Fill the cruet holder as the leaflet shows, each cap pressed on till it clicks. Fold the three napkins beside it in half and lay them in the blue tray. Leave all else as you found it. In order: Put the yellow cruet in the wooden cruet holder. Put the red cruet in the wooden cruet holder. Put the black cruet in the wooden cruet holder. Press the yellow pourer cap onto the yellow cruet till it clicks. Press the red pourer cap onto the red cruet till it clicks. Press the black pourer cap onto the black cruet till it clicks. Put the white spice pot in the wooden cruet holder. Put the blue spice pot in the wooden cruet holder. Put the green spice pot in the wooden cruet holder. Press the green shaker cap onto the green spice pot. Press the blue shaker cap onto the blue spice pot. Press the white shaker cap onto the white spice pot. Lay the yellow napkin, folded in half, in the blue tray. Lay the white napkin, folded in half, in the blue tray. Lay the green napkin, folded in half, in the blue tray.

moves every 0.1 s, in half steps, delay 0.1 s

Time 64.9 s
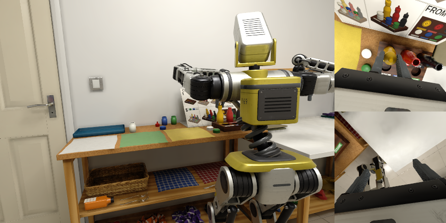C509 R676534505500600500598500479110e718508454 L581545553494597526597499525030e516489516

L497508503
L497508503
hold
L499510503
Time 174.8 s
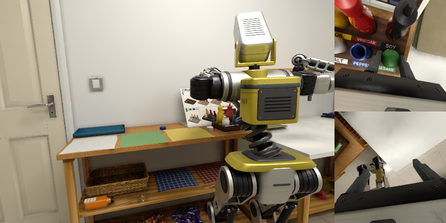C509 R676534505500600500598500479110e718508454 L622562545491593537597500525042e557496515

L499494498
L500492500
hold
hold
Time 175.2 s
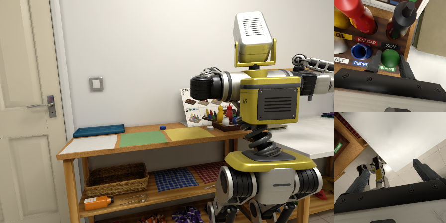C509 R676534505500600500598500479110e718507454 L622561545491593536597500525042e557495515

hold
L500502500
L500506500
L500506500
L500504500
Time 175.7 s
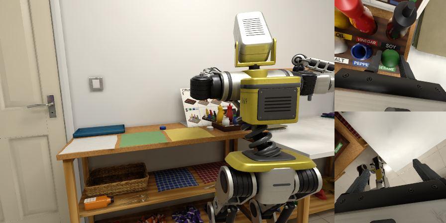C509 R676534505500600500598500479110e718507454 L622562545491593536597500525042e557496515

hold
L500502500
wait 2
L500502500500500500511
hold
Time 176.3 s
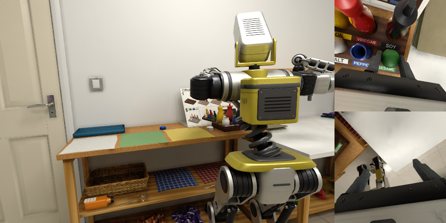C509 R676534505500600500598500479110e718507454 L622562545491593536597500525042e557496515

hold
L500500500
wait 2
L500482494
L500462487
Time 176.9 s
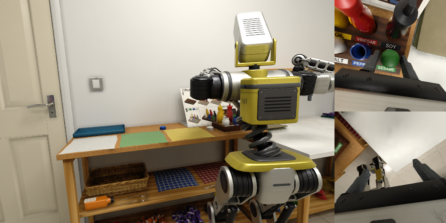C509 R676534505500600500598500479110e718507454 L622562545491593536597500525053e557495515

L496440480
L484430478
L458440480
L431460482
